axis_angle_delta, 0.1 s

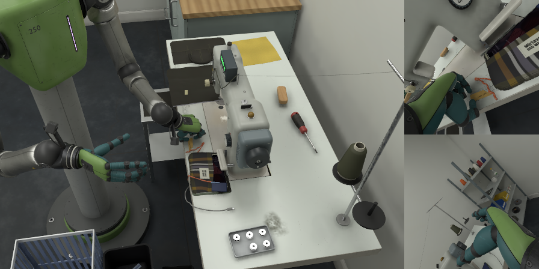R 558 -114 342, 39 92 -4, 92 -39 3, 96, tips 15 -12 123, 21 106 124, 4 106 125, -13 107 122, -28 104 102. L 450 239 3, -17 12 -98, -56 -83 -1, 8, tips 18 -31 106, 18 -64 108, 6 -43 74, -10 -40 66, -21 -39 60. Camera 1101 -517 1127, -42 53 -74, 78 63 1

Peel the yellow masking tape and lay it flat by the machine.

left position: -0.4 0.5 0.4; gripper: 0.7; thumb: 0.0 0.0 0.0; index: 0.0 0.1 0.0; middle: 0.0 0.0 0.1; ring: 0.0 0.0 0.0; little: 0.0 0.0 0.0
